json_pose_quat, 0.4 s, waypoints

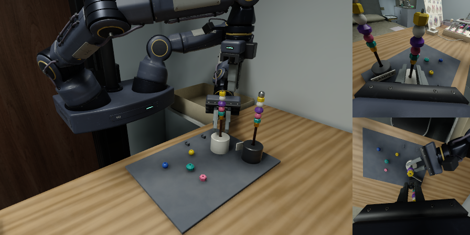R 537 113 1008, 0 0 -100, -31 95 0, 15. L 513 106 869, 56 -71 -42, -79 -62 0, 24. Base. Camera 875 -365 1189, -70 57 -44, 64 77 -2
{"right": {"position": [0.537, 0.113, 1.008], "rotation": [0.000, -0.155, 0.988, 0.000], "gripper": 0.015}, "left": {"position": [0.513, 0.106, 0.869], "rotation": [0.235, 0.757, -0.370, 0.485], "gripper": 0.024}, "base": [0.000, 0.000, 0.000]}

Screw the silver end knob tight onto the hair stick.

{"right": {"position": [0.524, 0.111, 1.009], "rotation": [0.000, -0.157, 0.988, 0.001], "gripper": 0.012}}
